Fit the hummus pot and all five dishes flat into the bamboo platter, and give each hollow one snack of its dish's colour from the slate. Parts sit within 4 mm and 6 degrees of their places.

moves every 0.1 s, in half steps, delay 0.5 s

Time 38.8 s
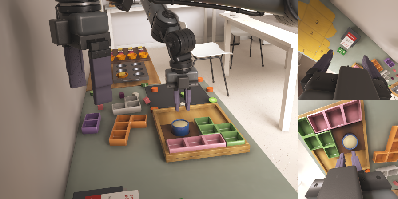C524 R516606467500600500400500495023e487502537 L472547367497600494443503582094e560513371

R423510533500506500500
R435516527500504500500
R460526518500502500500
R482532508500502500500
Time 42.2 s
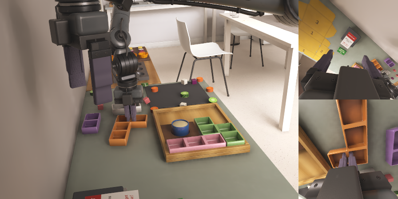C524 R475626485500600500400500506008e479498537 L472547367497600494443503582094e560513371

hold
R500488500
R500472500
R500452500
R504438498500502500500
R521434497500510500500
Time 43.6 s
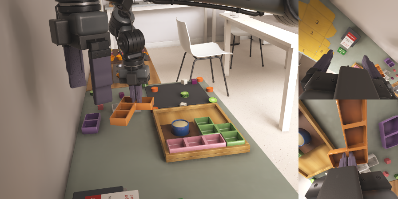C524 R484607484500600500402500522008e481492550 L472547367497600494443503582094e560513371

R601498490498554501500
R600500488500552500500
R598500489500552500500
R591502488498548501500
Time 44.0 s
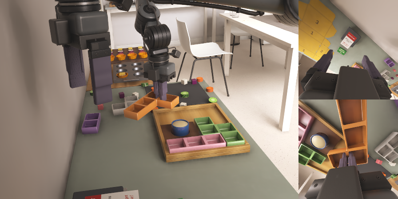C524 R506605482500600501419500558008e492494551 L472547367497600494443503582094e560513371

R582508492499544503500e547520472
R567518492501536502500
R547526492500526500500
R525530497500514500500
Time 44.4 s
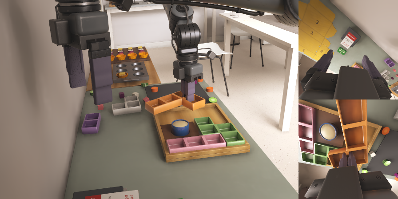C524 R531605479501600500454500589008e508500548 L472547367497600494443503582094e560513371

R506530499
R497522499
R497510499
R500502500
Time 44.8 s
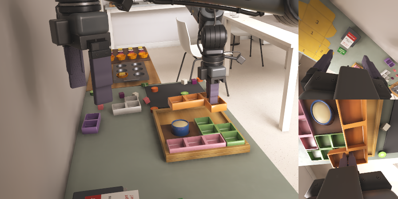C524 R546607477500600500481500598008e516503544 L472547367497600494443503582094e560513371

hold
hold
hold
R498504501
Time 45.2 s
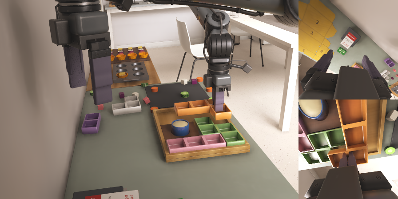C524 R550614476500600500488500599008e520504540 L472547367497600494443503582094e560513371

R498508501
R500508500
R500510500
R498510501
R498510501
R500510500
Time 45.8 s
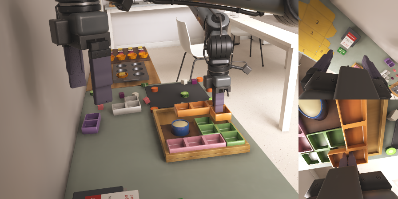C524 R549615476500600500487500599008e521504540 L472547367497600494443503582094e560513371

R502508499
R500508500
R498510501
R500510500
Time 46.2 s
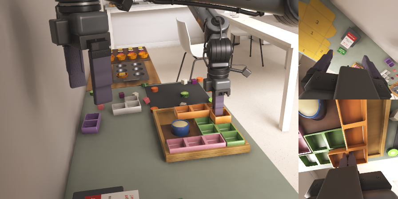C524 R549617476500600500487500599008e521505539 L472547367497600494443503582094e560513371

R500510500
R500510500
R500508500
R500504500
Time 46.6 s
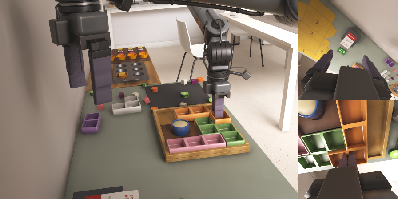C524 R549620476500600500487500599008e522506537 L472547367497600494443503582094e560513371

hold
hold
R500502500500500500511
hold
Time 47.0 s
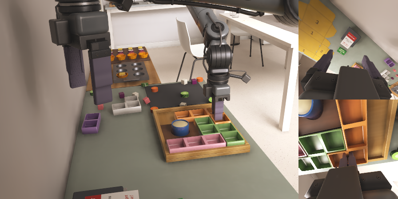C524 R550622476500600500487500599008e523506536 L472547367497600494443503582094e560513371

hold
hold
hold
hold
hold
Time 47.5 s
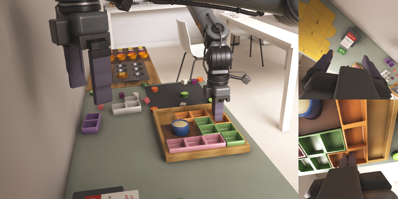C524 R550623476500600500487500599008e523506536 L472547367497600494443503582094e560513371

hold
R498486501
R498470501e486494517
R493452503500504500500e480488529
R482440508500510500505
R461444520500520500500
R438456528500532500500
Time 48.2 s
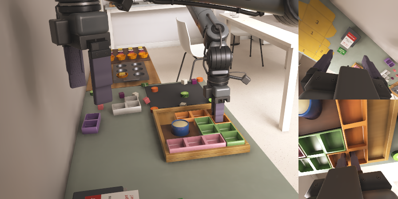C524 R550623476500600500487500599019e523506536 L472547367497600494443503582094e560513371

R420474536500542500500
R411488540500548500500
R408496544500550500500e495466542
R404498545501552502500
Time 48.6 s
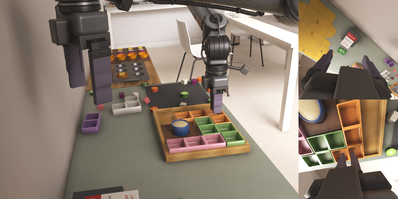C524 R547611478500600500493500600019e519502545 L472547367497600494443503582094e560513371

R402500544501552502500
R406500545500552500500
R404500545500552500500
R403500544500550500500e501492508
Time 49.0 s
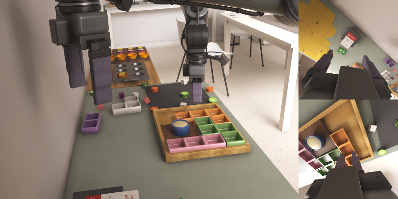C524 R531606485501600500521500598024e518495554 L472547367497600494443503582094e560513371

R403502544500550500500e498500501
R403502544500552500500e500506496
R410502543500550500500
R412504539501546502500e510520478
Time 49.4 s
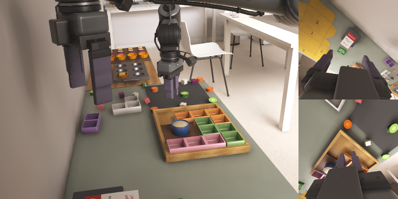C524 R510606495500600500558500582024e519489561 L472547367497600494443503582094e560513371

R422510535501542502500e524532461
R436516529500536500500e524538452
R461526520500522500500e509530461
R481530511500510500500e494518476
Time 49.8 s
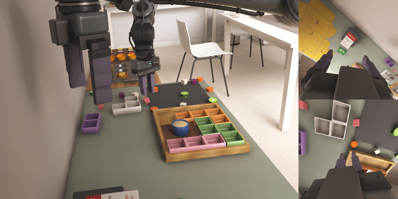C524 R486606506500600500587500549024e519490560 L472547367497600494443503582094e560513371

R495522502
R497512499
R500504500
hold
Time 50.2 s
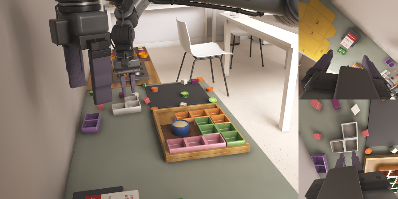C524 R471608512500600500597500523024e523495553 L472547367497600494443503582094e560513371

hold
hold
R500512500
R500528500
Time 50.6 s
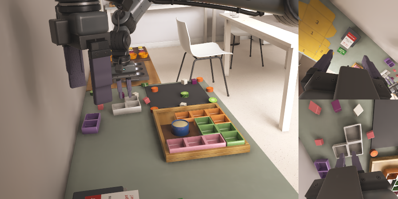C524 R469614513500600499598500518024e522498550 L472547367497600494443503582094e560513371

R499540498
R501546497
R500540500
R502530499
R500516500
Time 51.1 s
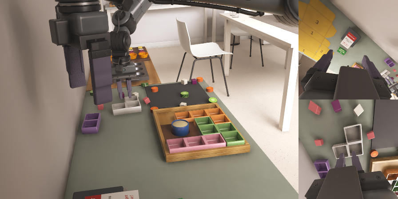C524 R469614514500600500598500519024e522498550 L472547367497600494443503582094e560513371

hold
hold
R501500502502500499496
hold
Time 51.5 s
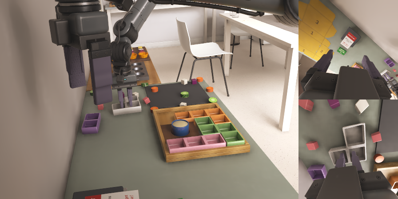C524 R469624513500600499598500519024e518502544 L472547367497600494443503582094e560513371

hold
hold
hold
hold
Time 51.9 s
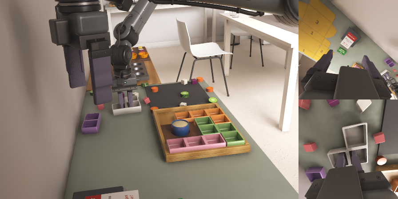C524 R469626513500600499598500519024e518503543 L472547367497600494443503582094e560513371

hold
R500500500500500500496
hold
R500500500500500500496
hold
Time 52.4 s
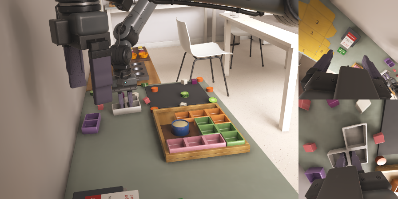C524 R469626513500600500598500519024e518503543 L472547367497600494443503582094e560513371

R500500500500500500497
hold
R500500500500500500497
hold
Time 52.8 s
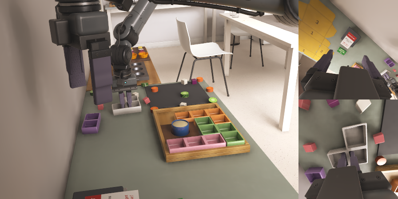C524 R469626513500600500598500519012e518503543 L472547367497600494443503582094e560513371

hold
hold
hold
R500486500
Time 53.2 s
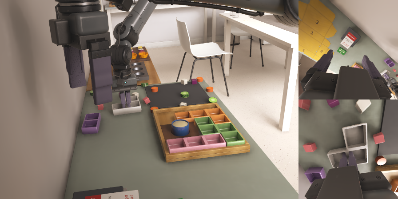C524 R469626513500600500598500519008e518503543 L472547367497600494443503582094e560513371

R502470499
R502450499500496500500e514478531
R502436499500490500500e514472540
R511436495500474500500e508468542
R523444487500454500500
R528460485500444500500
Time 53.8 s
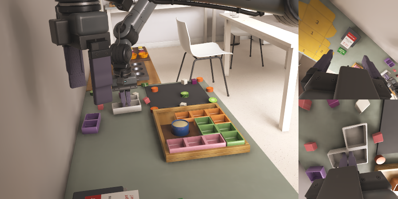C524 R469624513500600500598500519007e518502544 L472547367497600494443503582094e560513371

R529476487500440500500
R531486486500438500500
R530490484499438498500
R530494484499438498500
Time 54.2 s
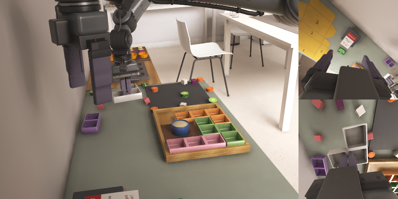C524 R471611512500600500594500533007e521497552 L472547367497600494443503582094e560513371

R528496485500438500500e466486517
R531498486500438500500e466488513
R529500487500438500500e471490509
R530500484500438500500
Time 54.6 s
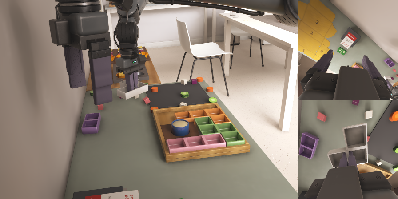C524 R479605509500600500564500577007e516489561 L472547367497600494443503582094e560513371

R530498484500438500500
R529498487500438500500
R531500486500438500500
R531498486500438500500
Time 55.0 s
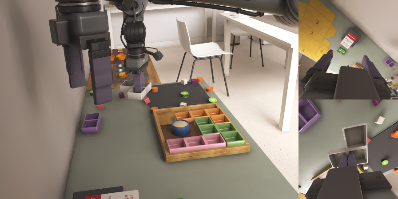C524 R485605505500600500521500598007e510487564 L472547367497600494443503582094e560513371

R530498484500438500500
R529500487502440499500
R531500486500438500500
R530498484500438500500
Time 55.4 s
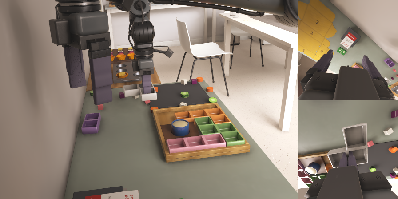C524 R492605502500600500473500596007e505486564 L472547367497600494443503582094e560513371

R531500486500438500500e476504491
R530502484500438500500
R529502487500438500500
R530504484500438500500
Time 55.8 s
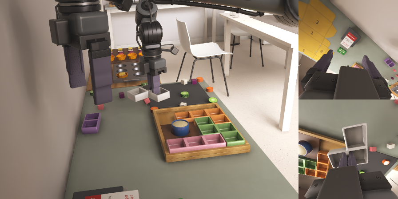C524 R498605499500600500436500577007e502486563 L472547367497600494443503582094e560513371

R530508484500438500500
R527514486500446500500
R522520490500456500500
R513528494500474500500
